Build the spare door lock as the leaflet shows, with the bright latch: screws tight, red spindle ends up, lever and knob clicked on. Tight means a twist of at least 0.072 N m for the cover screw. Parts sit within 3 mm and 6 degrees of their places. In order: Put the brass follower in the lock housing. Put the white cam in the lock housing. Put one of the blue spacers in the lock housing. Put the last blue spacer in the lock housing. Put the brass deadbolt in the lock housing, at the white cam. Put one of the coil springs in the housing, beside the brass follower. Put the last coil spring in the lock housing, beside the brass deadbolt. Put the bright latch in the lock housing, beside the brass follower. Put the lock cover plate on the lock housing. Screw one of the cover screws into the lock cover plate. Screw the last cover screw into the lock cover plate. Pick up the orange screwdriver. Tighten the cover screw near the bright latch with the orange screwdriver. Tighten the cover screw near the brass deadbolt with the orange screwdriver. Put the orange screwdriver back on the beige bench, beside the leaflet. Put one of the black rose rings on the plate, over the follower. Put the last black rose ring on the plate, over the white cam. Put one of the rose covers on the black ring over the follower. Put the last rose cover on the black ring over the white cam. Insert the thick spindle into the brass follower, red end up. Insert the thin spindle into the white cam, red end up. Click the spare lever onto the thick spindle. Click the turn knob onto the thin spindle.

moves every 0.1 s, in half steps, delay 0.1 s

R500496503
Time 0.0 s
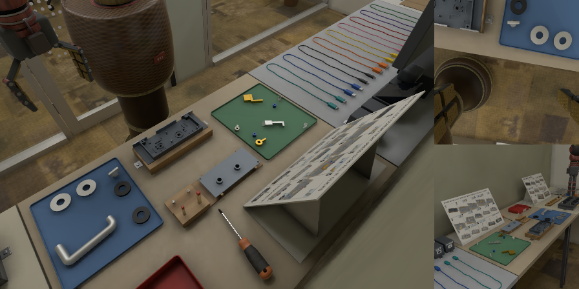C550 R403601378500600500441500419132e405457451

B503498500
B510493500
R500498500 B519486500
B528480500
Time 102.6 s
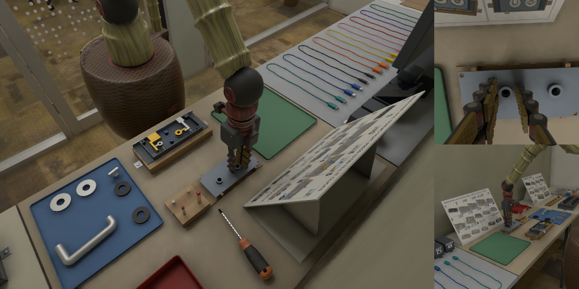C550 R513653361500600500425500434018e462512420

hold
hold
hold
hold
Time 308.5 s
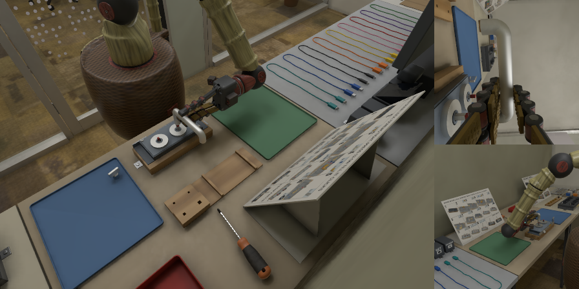C550 R476629387425499434500400501017e468547455

R493500496
R496500496
hold
R499500499
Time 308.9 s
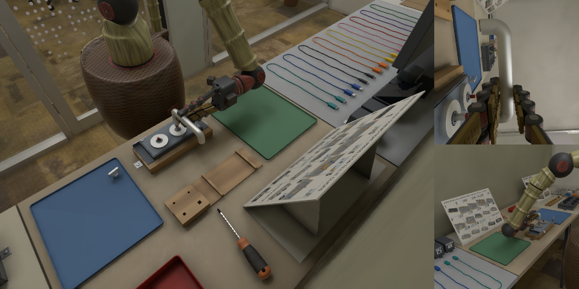C550 R475629386425499434500400501017e468547455

R500502500
R499502501
hold
hold
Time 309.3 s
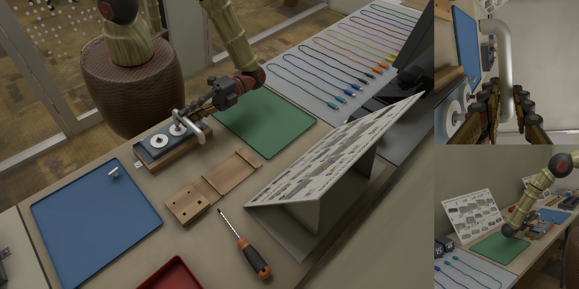C550 R476629387425499434501400501017e468547455

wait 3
R497500500
R499500499
R501500499
R500500500
R497500503
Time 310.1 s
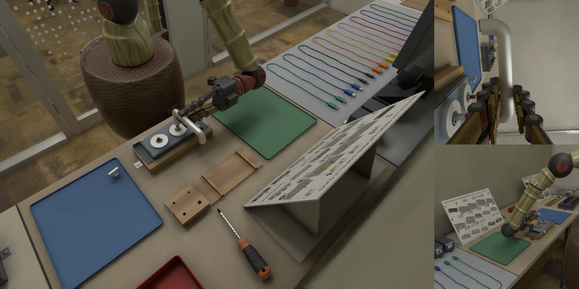C550 R476629387425499434500400501017e468547455

hold
R494500503
R493500502
R492500500
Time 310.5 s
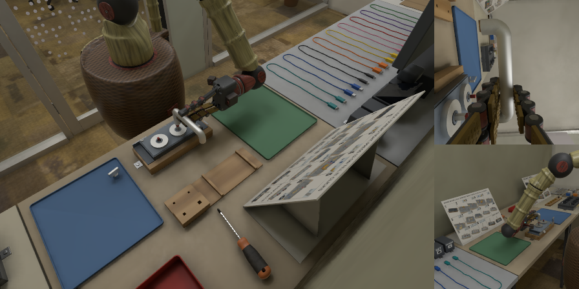C550 R476629387425499434500400501017e468547455

R493500496
hold
R497500494
R500500494
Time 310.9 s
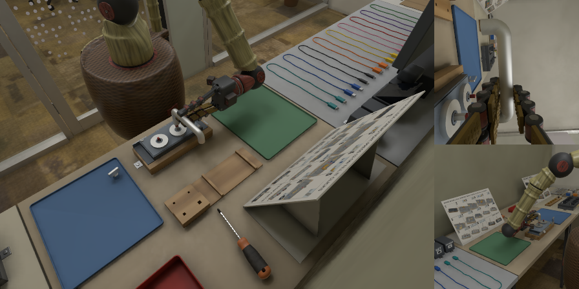C550 R475629387425499434500400501017e468547455

R501500496
R501500499
R501500501
hold
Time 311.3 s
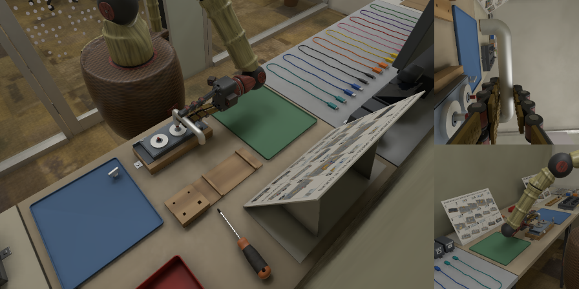C550 R476629386425499434501400501017e468547455

R499498504
hold
R494500503
R492500503
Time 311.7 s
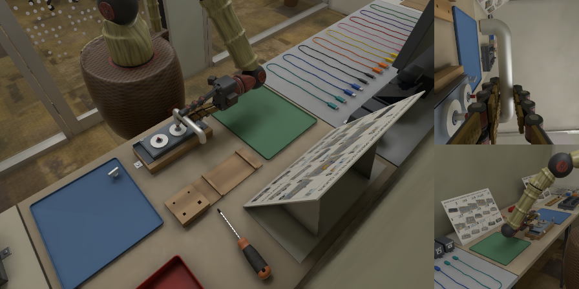C550 R476629387425499434500400501017e468547455

R492500500
R491500498
R494500495
R495500493
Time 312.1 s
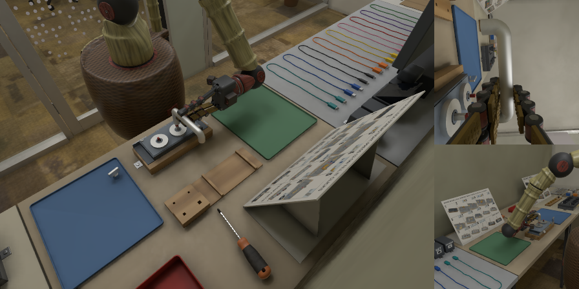C550 R475630387425499434500400501017e468547455

R500496494
R503496497
R501496501
R499498504
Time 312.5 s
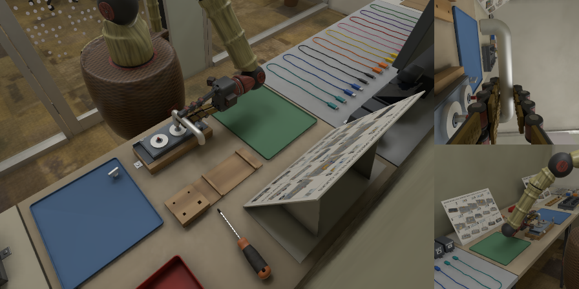C550 R476630386425500434499400501017e468547455

R496500504
hold
hold
hold
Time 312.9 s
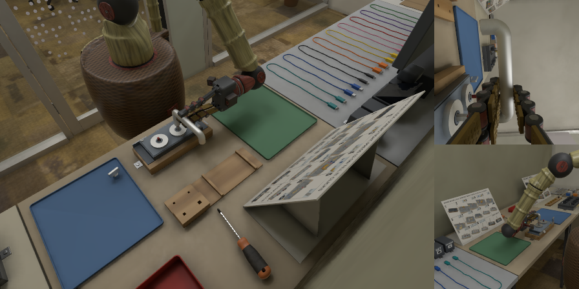C550 R475630387425500434499400501017e468547455

hold
R497510500e517508494
R497522500
R499526499
R497520500
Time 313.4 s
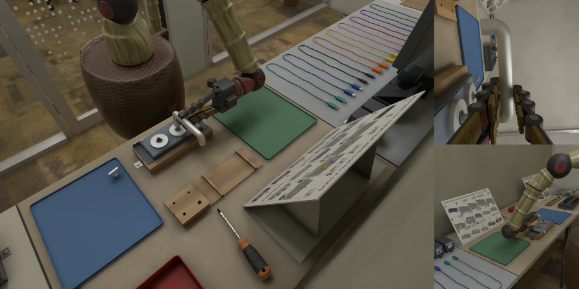C550 R476634387425499434500400502017e471549454

R497510500
hold
R497500500
hold
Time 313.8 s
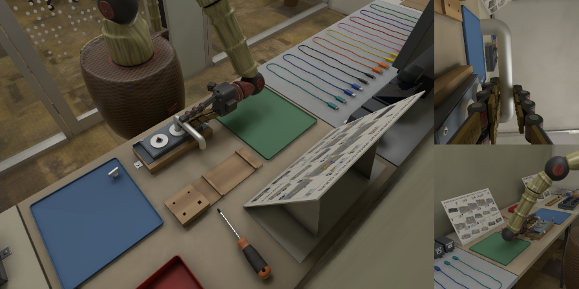C550 R476635387425499434500400501017e472550454

hold
R497504500
R497510500
R497514500
R497516500
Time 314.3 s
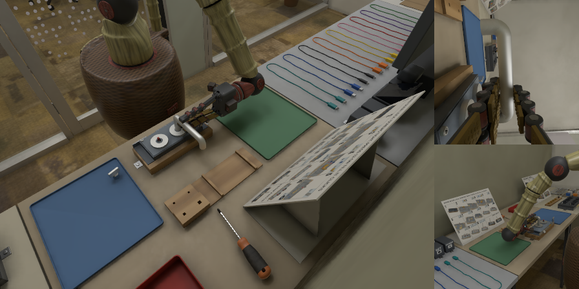C550 R476636387425498434501400502017e472551453

R494516500
hold
R493510502
R493504502
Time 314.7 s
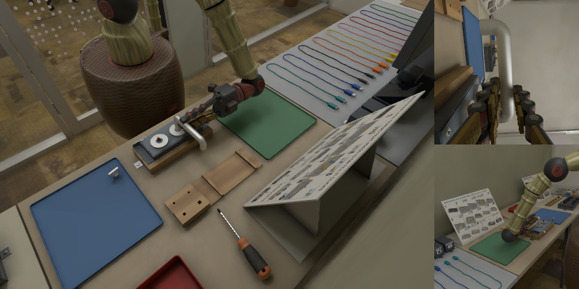C550 R476636386425497434502400502018e473552453

R493500502
R494496503
hold
hold
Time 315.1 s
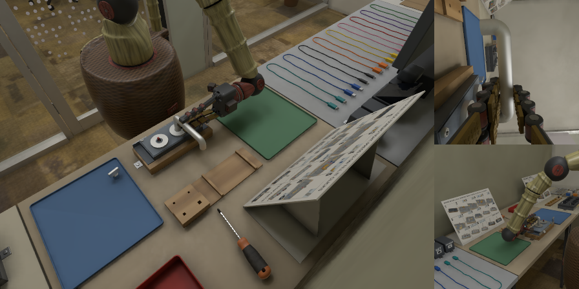C550 R476636386425499434500400501017e472550454

hold
R497498500501500499514
hold
hold
hold
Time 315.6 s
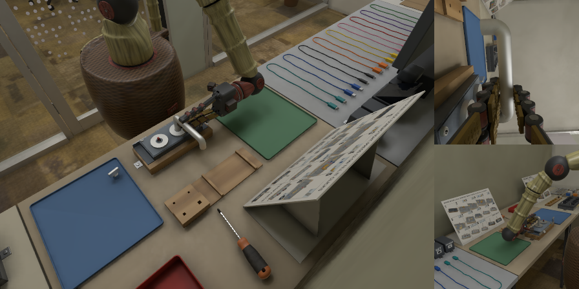C550 R476636386425500434500400501020e471550454

hold
hold
hold
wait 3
R515498516
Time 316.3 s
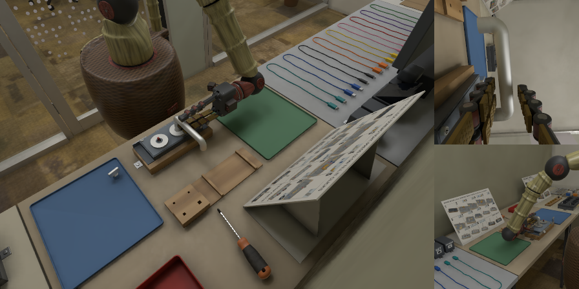C550 R476636387425500434499400501032e471550454

R531494531
R535480532
R524458522500502500485
R503426506504506496500
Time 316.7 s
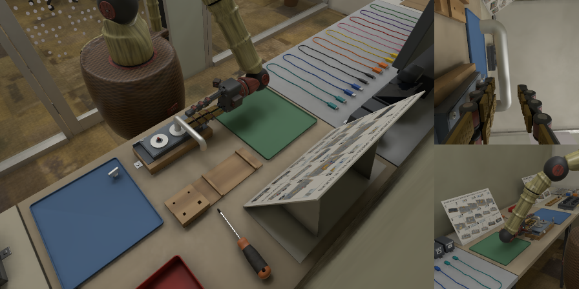C550 R482633392425500434500400501032e473548457

R483408492507512490500
R456432476514526475500
R438476465522538464500
R430508458525544458500
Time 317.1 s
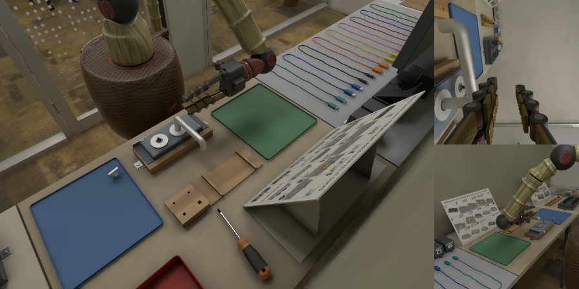C550 R476619390418515444487401493018e463534454

R430522458522546455500
R430526461518546451500
R430526461515546448500
R430524461509546449500
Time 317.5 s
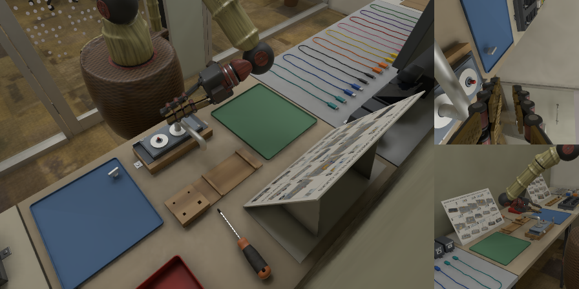C550 R462624380416550477452413489017e451527446

R432526459506544449500
R434524459501544449500
R434524459496544448500
R434522459491544448500
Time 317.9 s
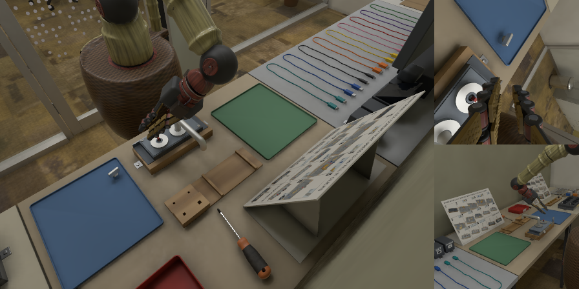C550 R448631371438578505422437508017e437522442

R434522459486544450500
R436524460482544451500
R437524459480542454500
R440528459477540457500
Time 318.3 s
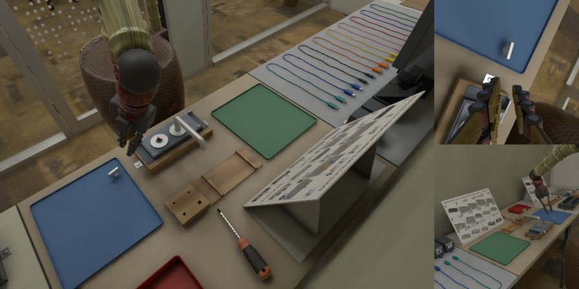C550 R434636362474596512413471540017e425520443

R445532463477538463500
R459536476480528474500
R478534488487516488500
R493524499493506496500
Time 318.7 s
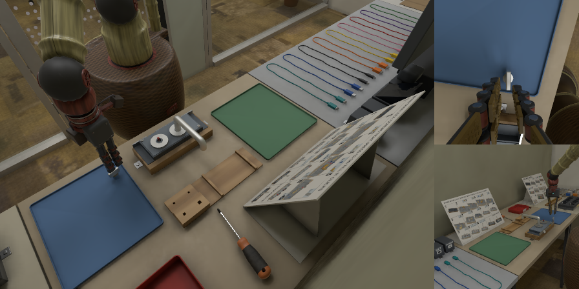C550 R424644355499600501422499562017e418522444

Re499484483
hold
Re502486486
hold
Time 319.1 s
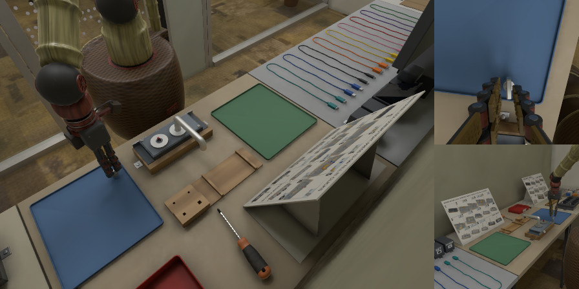C550 R423646354500600499423500563017e418520443

hold
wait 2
R502496504
R504496504
hold
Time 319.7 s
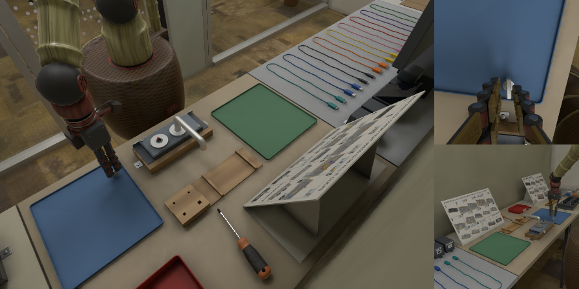C550 R424646354500600499422500563017e418520443

R500496503
hold
hold
R497510506
R495524509
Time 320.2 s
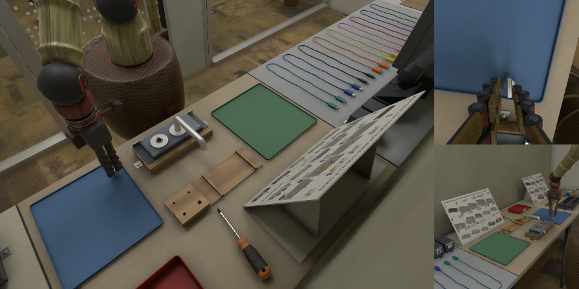C550 R424646355500600499422500563017e418520443

R495530509
R497524506
R499514504
hold
